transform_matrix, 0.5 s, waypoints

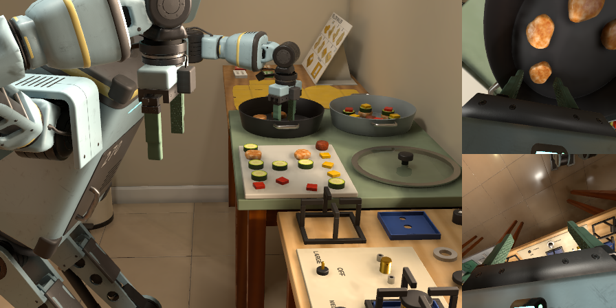R 339 -365 311, 0 0 -100, 0 100 0, 110. L 428 563 44, 0 0 -100, 50 86 0, 61. Base. Camera 606 -1213 629, -18 91 -36, 98 19 0
right matrix: -1.000 0.000 0.001 0.339 0.000 1.000 0.000 -0.365 -0.001 0.000 -1.000 0.311; gripper: 0.110
left matrix: -0.865 0.502 -0.004 0.428 0.502 0.865 0.001 0.563 0.004 -0.001 -1.000 0.044; gripper: 0.061
base: 0.000 0.000 0.000

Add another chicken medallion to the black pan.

right matrix: -1.000 0.000 0.000 0.339 0.000 1.000 0.001 -0.365 0.000 0.001 -1.000 0.311
left matrix: -0.864 0.503 -0.003 0.456 0.503 0.864 0.002 0.483 0.003 0.000 -1.000 0.095
